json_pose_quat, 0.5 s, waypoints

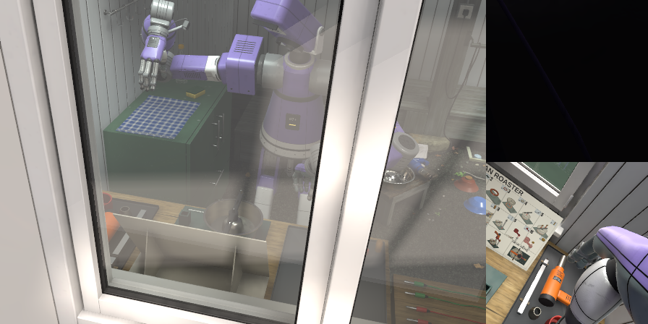R 284 -424 476, 0 0 -100, 100 0 0, 96, tips 15 -12 123, 21 106 124, 4 106 125, -13 107 122. L 359 99 194, -1 -1 -100, 89 45 -1, 29, tips 15 -25 125, 21 -69 125, 4 -69 125, -12 -69 122. Base. Camera 1697 146 1087, -84 -16 -51, -22 97 5
{"right": {"position": [0.284, -0.424, 0.476], "rotation": [0.001, -0.707, -0.707, -0.002], "gripper": 0.096, "thumb": [0.015, -0.012, 0.123], "index": [0.021, 0.106, 0.124], "middle": [0.004, 0.106, 0.125], "ring": [-0.013, 0.107, 0.122]}, "left": {"position": [0.359, 0.099, 0.194], "rotation": [0.000, -0.524, -0.852, 0.005], "gripper": 0.029, "thumb": [0.015, -0.025, 0.125], "index": [0.021, -0.069, 0.125], "middle": [0.004, -0.069, 0.125], "ring": [-0.012, -0.069, 0.122]}, "base": [0.000, 0.000, 0.000]}

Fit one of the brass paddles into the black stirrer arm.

{"right": {"position": [0.284, -0.424, 0.477], "rotation": [0.000, -0.707, -0.707, 0.000]}, "left": {"position": [0.343, 0.192, 0.139], "rotation": [0.000, -0.671, -0.742, 0.002], "middle": [0.004, -0.069, 0.126]}}
